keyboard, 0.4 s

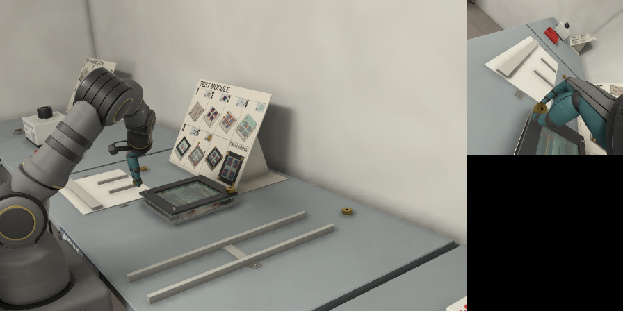R -301 488 1372, 1 100 -1, -37 1 93, 12, tips 13 21 104, 13 54 105, 6 37 53. Base. Camera 565, -2 30 95, 100 8 0

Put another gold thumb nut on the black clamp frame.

> d11 f7 w15 q17 x12
